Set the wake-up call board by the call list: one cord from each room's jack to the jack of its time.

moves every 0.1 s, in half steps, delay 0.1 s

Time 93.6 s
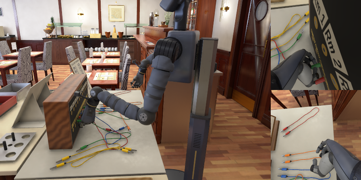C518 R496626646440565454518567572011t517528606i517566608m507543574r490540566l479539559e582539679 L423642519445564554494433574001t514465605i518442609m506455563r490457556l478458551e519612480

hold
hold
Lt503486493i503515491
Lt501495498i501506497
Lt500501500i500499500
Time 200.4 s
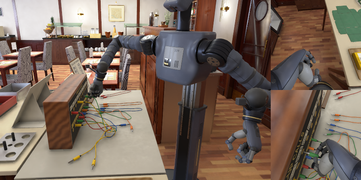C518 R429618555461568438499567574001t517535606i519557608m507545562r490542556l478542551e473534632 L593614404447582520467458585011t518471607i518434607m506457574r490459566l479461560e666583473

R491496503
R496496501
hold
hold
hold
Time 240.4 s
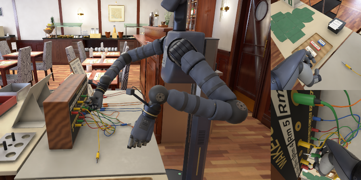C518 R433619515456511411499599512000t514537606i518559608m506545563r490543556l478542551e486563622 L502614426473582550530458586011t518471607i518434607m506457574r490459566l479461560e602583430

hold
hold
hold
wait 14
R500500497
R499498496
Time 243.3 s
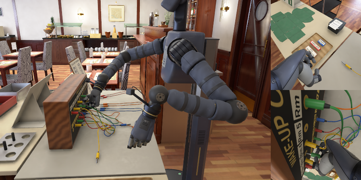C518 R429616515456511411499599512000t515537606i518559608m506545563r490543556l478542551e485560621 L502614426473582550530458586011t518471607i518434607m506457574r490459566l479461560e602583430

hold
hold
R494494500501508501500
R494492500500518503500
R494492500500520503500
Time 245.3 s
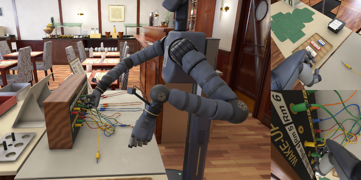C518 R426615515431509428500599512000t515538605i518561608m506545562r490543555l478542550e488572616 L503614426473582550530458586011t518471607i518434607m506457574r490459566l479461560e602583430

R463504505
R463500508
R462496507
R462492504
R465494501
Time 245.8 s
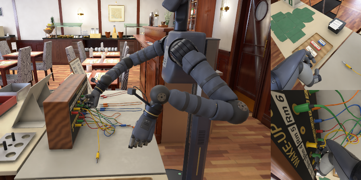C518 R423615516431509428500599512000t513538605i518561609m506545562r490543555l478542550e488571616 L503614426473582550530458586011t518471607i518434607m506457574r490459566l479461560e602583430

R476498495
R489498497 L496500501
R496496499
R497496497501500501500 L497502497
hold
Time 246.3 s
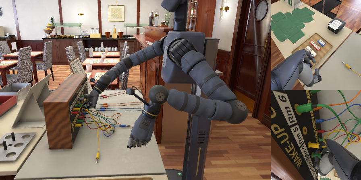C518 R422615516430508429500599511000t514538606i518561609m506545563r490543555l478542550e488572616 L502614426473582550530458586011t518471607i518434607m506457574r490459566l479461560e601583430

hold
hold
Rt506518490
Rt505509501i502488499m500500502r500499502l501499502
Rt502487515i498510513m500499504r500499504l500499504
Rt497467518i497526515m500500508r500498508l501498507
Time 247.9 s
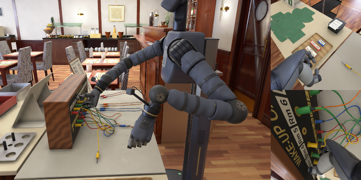C518 R424614517431508429499599512046t515506625i516590626m506544573r490540565l479539559e488572617 L502614426473582550530458586011t518471607i518434607m506457574r490459566l479461560e602583430

R573470521507500499500t499485500l500500502
R580464536513500499500i499516499r499501502 L501498504
R576466552517500497500l500500501
R553490571524500493500e509464552
R529516589530500490500e511460554 L499500499
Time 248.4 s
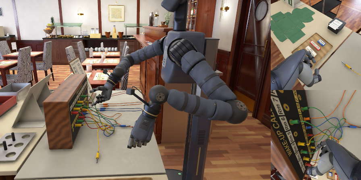C518 R444606527431518430501597523053t515501625i515593626m506544574r490540566l479539559e491569628 L502614426473582550530458586011t518471607i518434607m506457574r490459566l479461560e602583430

R511532598531500489500e516464554
R504536599531500486500
R503536598530500482500
R503536598529500481500 L501500499
R503536598529502478500 L501500499
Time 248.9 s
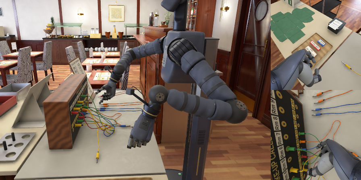C518 R447616554436546438513586550054t515500625i515594626m506544574r490540566l479539560e496559642 L502614426473582550530458586011t518471607i518434607m506457574r490459566l479461560e601583430

R503536598526504475500
R503538598524504473500e514476526
R503540595523504472500
R502544591520506472500
R500548583519508471500
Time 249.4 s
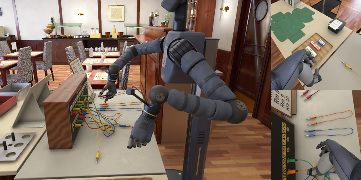C518 R449628581449573454534566567054t515500625i515594626m506544574r490540566l479539560e501553650 L502614426473582550530458586011t518471607i518434607m506457574r490459566l479461560e602583430

R496552568517506472500
R494552548513506476500
R493544530507506482500
R493534515504504487500
R497520506504502493500
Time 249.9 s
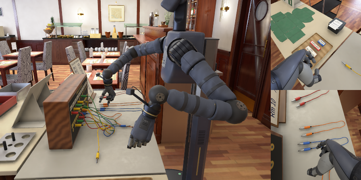C518 R448642596464587466550549571054t515500625i515594626m506544574r490540566l479539560e500555648 L502614426473582550530458586011t518471607i518434607m506457574r490459566l479461560e602583430

hold
hold
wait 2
R499500501
R497500500
hold
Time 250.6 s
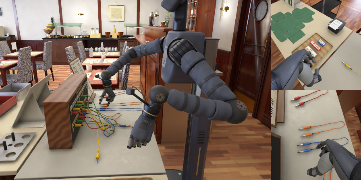C518 R448643597466588467552547572054t515500625i515594626m506544574r490540566l479539560e499557646 L502614426473582550530458586011t518471607i518434607m506457574r490459566l479461560e602583430

R500498500
hold
hold
R501514501
R501526501
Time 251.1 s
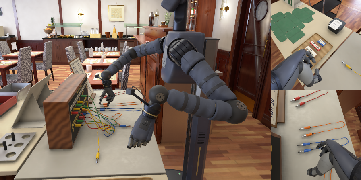C518 R447643597466588467552547572054t515500625i515594626m506544574r490540566l479539560e499557646 L502614426473582550530458586011t518471607i518434607m506457574r490459566l479461560e602583430

R503530500499500501500
R501528501
R501524501
R500520500
R500516500
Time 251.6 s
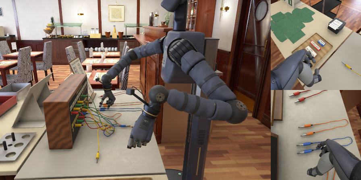C518 R448650597465588467552547571054t515500625i515594626m506544574r490540566l479539560e499560645 L502614426473582550530458586011t518471607i518434607m506457574r490459566l479461560e602583430

R501512499
R499506493
R496506484500500500500
R492506477
R488506473
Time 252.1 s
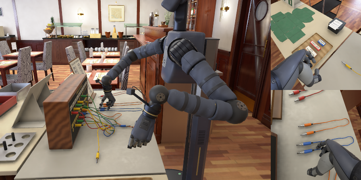C518 R447652596465588468552547572054t515500625i516594626m506544574r490540566l479539560e498561643 L502614426473582550530458586011t518471607i518434607m506457574r490459566l479461560e602583430

R483506469i499498500
R479506470i499497500
R478506474
R478506480i499497500
R480506483
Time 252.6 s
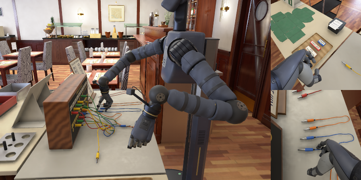C518 R443652590466588468552546572054t515500625i515594625m506544574r490540566l479539560e494563637 L502614426473582550530458586011t518471607i518434607m506457574r490459566l479461560e602583430

R485504487i500498500
R494502494i501498500e497496497
R504498501e501492507
R507488504
R504474504i500501501
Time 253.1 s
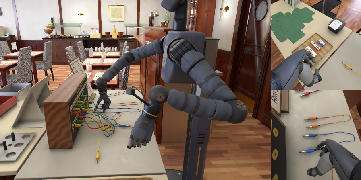C518 R441653587466588468552547572053t515500625i514592625m506544574r490540566l479539560e492562635 L502614426473582550530458586011t518471607i518434607m506457574r490459566l479461560e602583430

R503458503
R503452503i500501500
R501468501
hold
hold
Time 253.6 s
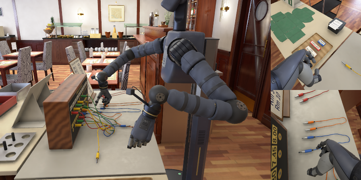C518 R442643588465588467551547572053t515500625i515592625m506544574r490540566l479539560e493558639 L502614426473582550530458586011t518471607i518434607m506457574r490459566l479461560e602583430

hold
hold
hold
R501500501
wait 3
R504504501506496500500t500504499i500492493
R506508503511492500500t501509493i501487485
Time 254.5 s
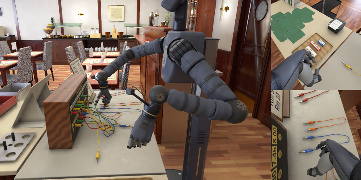C518 R442643588465588467552547571053t515500625i515593625m506544574r490540566l479539560e493558639 L502614426473582550530458586011t518471607i518434607m506457574r490459566l479461560e602583430

R507508504517488503500t500511486i501487483
R510506504521484505500t501511484i502490489
R511504503523482506500t501510488i502490496
R511500506524480507500t501513494i501490499
R513496507527478510500i501495500
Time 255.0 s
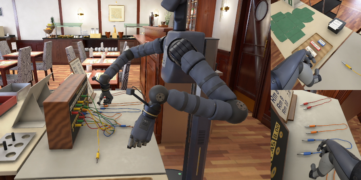C518 R444645590466591476542537583031t516514610i516575608m506544574r490540566l479539560e491558636 L502614426473582550530458586011t518471607i518434607m506457574r490459566l479461560e602583430

R514494506527476510500t501509499i500495500
R514496506525476512500t500500499i501496499r500500499l500500499
R511502506524476513500t500496500i500498500r501500500l501500500
R511514506522476514500t501500500
R510522504521478516500t501503500
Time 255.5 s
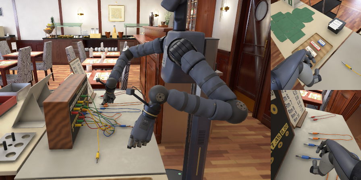C518 R448644592460591491516516597015t517524606i518565607m506544574r490540566l479539559e489557633 L502614426473582550530458586011t518471607i518434607m506457574r490459566l479461560e602583430

R504524504517480514500
R499524501514482512500t500503499i501496499r499500499
R493522501511486509500t500509497i502490496m500500497r499500497l500500498
R493518501507490507500t500502499i500498499m500499500r499500500l499500500
R496510501504496504500t500499501i499503501m500500501r500500501
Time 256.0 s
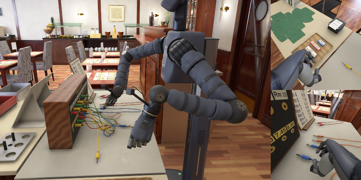C518 R448650593451587497498503600011t518528606i518564607m506544574r490540566l479539560e488561628 L502614426473582550530458586011t518471607i518434607m506457574r490459566l479461560e602583430

Rl500500501
R500500500500500500500
hold
R497500500i500501500
R483502500
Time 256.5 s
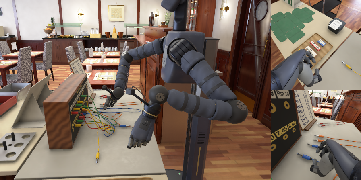C518 R447652593448586497495500600011t518528606i518565608m506544574r490540566l479539559e488562627 L502614426473582550530458586011t518471607i518434607m506457574r490459566l479461560e602583430

R469508500
R465514498
R467518498
R479524501
R492530500
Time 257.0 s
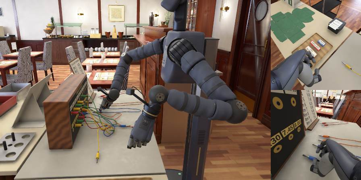C518 R439655593449586497495500600012t518528606i518566608m506544574r490540566l479539559e487564624 L502614426473582550530458586011t518471607i518434607m506457574r490459566l479461560e602583430

R500528500
R500522500
R500518500
R500514500
hold
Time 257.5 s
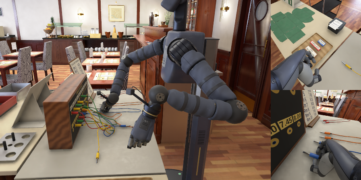C518 R438662593449586497495500600012t518528606i518566608m506544574r490540566l479539559e488568621 L502614426473582550530458586011t518471607i518434607m506457574r490459566l479461560e602583430

hold
hold
Rt499505500i500496500
hold
Ri500496500
Ri501496500
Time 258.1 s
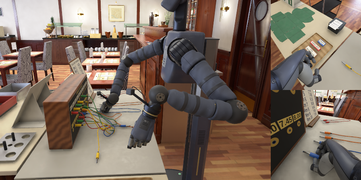C518 R438662593448586497495500600008t518531606i518563607m506544574r490540566l479539559e488569621 L502614426473582550530458586011t518471607i518434607m506457574r490459566l479461560e602583430

Rt500499500i501496500
Rt500497500i501496500
Ri500496500
Rt499499500i499500500
Rt500507498i500495497m500500499r500500498l500500499
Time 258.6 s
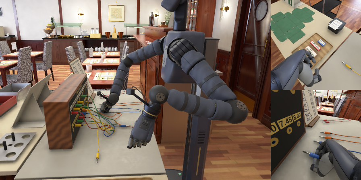C518 R438662593448586497495500600006t518530606i519558607m506544574r490540566l479539559e488569621 L502614426473582550530458586011t518471607i518434607m506457574r490459566l479461560e602583430

Rt501515494i502489493m500500497r500500497l500500497
Rt502519491i504485490l501500497
R501502501t502516492i503487492m500500497r500500497
Rt501511495i502490495m500500497r500500497l501501498
Rm500500497l501501498
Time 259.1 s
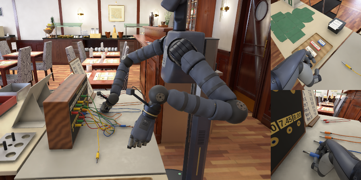C518 R438662593448586497495500600001t518534605i519557606m506544571r490540563l479539556e488569621 L502614426473582550530458586011t518471607i518434607m506457574r490459566l479461560e602583430

Rt501512494i502488494m500500497r500500497l500500498
Rt501514493i503486492m500500497l500500498
Rt502516491i502484490m500500497r500501497l500500498
Rt502518490i500483489m500500497l500501498
Rm500500497r500501498l500501498
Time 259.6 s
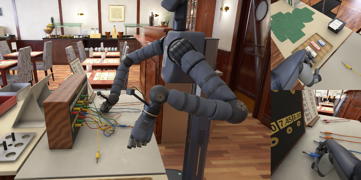C518 R438662593448586497495500600001t518535605i519557607m506544566r490540559l479540553e488569621 L502614426473582550530458586011t518471607i518434607m506457574r490459566l479461560e602583430

Rr500501498
R500494500
R500476500m500501499r500501499l500501499
R499452501497500500500t502514493i503486492r499501499
R500430500493500498500t501510496i502490495m500501498l500501499e492448535
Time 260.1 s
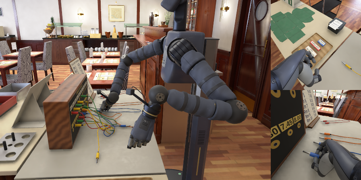C518 R439660593449586497495500600001t518535605i519557607m506544563r490542557l478541551e488567622 L502614426473582550530458586011t518471607i518434607m506457574r490459566l479461560e602583430

R501422496487500498500t501508496i502491496m500501499r499501499
R503432492476498498500t501511495i502489494
R504450487467498498500t502513493i503487492m500500501
R507470485463498497500r500501500
R507482482463498497500t501508496i502491495
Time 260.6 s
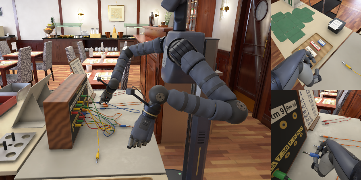C518 R439641590450584479494521598002t517535606i518557608m506545562r489543556l478542550e489554634 L502614426473582550530458586011t518471607i518434607m506457574r490459566l479461560e602583430

R507484482463500497500
R507484482462500498500
R507488482462498498500
R499496484466498497500t501509496
R479514487470498495500
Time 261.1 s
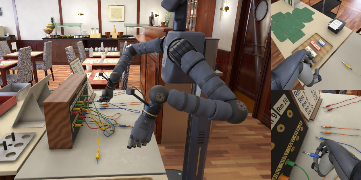C518 R441637584453573450495554584002t517534606i519557608m506545563r490543556l478542550e497552646 L502614426473582550530458586011t518471607i518434607m506457574r490459566l479461560e602583430

R465526490476498498500t501508496e500508497
R463528494486498500500t502510495i502490494
R473522498492498500500t502512494i502488493
R489510500t502514493i502486492
hold
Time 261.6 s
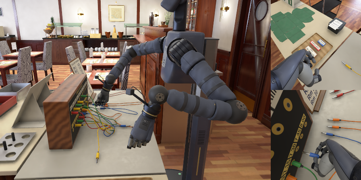C518 R434643581454564438494567574002t517534606i520557608m506545563r490543556l478542550e497554646 L502614426473582550530458586011t518471607i518434607m506457574r490459566l479461560e602583430

Rt502509496i501491495m500500499
R500500500t502508496
hold
R499502501501502496500
R493504504502504487500
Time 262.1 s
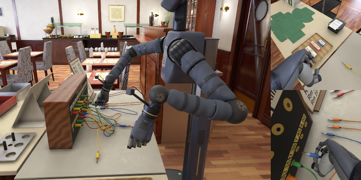C518 R434643581455564438495567574002t517534606i520557608m506545562r490543556l478542550e497554646 L502614426473582550530458586011t518471607i518434607m506457574r490459566l479461560e602583430

R491506506500504486500
R496504504500502492500
hold
hold
R496498499
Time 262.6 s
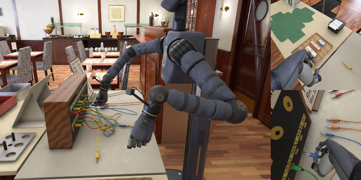C518 R433644582458568440501567574002t517534606i520557608m506545562r490543556l478542550e495553644 L502614426473582550530458586011t518471607i518434607m506457574r490459566l479461560e602583430

R489498497
R483498497
R482498498
R484496498
R487496498
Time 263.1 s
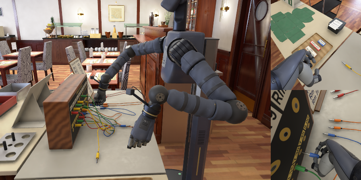C518 R429644582458568440501567574002t517534606i520557608m506545562r490543556l478542550e494554642 L502614426473582550530458586011t518471607i518434607m506457574r490459566l479461560e602583430

R489496500
R489496500
R490496498
R492494497
hold
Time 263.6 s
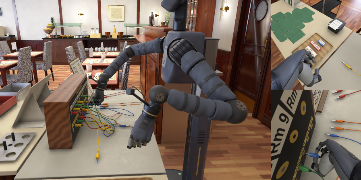C518 R426643581458568440501567574002t518534606i520557608m506545562r490543556l478542550e493553641 L502614426473582550530458586011t518471607i518434607m506457574r490459566l479461560e602583430

R497498500t503510496m500500501
Rt503511494i501489493
Rt503513493i501487492
Rt502515492i500485491
Rt502517491i499483488
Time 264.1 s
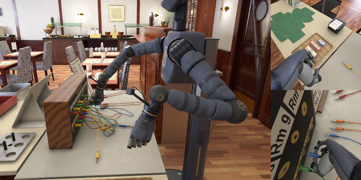C518 R426642581458568440501567574002t519534606i521557608m506545563r490543556l478542550e493553641 L502614426473582550530458586011t518471607i518434607m506457574r490459566l479461560e602583430

Rt503515492i502486491
Rt503516491i503485490
Rt504518490i504484489
R499500501500504503500t503516492i503485491
R497500500500508508500t503511495i502489494m500500499
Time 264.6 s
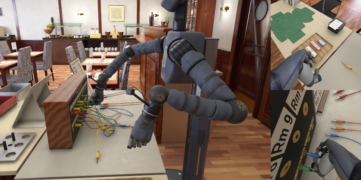C518 R425642581458568440501567574002t518534606i519557608m506545563r490543556l478542550e493553641 L502614426473582550530458586011t518471607i518434607m506457574r490459566l479461560e602583430

R492500500500508508500t503512494
R486500500t503514493i502487492
R480494497t501516492i499484490
R480490497t501518490i499482488m500500501
R485492496i502481487
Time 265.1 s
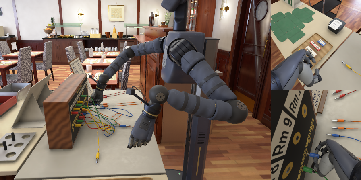C518 R423642581452566442502567574001t517535606i520557608m506545562r490543556l478542550e493554640 L502614426473582550530458586011t518471607i518434607m506457574r490459566l479461560e602583430

R483496491t504518490
R482500490499500501500
R480504491
R479506495
R477506500i504482489
